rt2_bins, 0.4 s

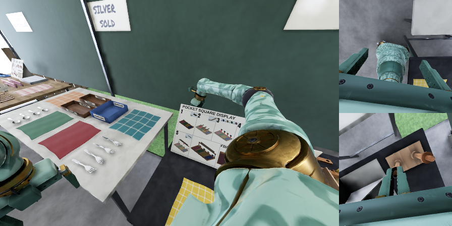R 416 -679 955, 25 0 -97, 1 -100 0, 9. L 440 52 1032, 0 0 -100, 0 -100 0, 110. Base. Head -50 35. Camera 117 -68 1408, 53 -63 -57, -77 -64 0

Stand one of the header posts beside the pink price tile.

0 128 128 147 128 128 128 255 128 128 128 128 128 128 0 128 128 128 128 128
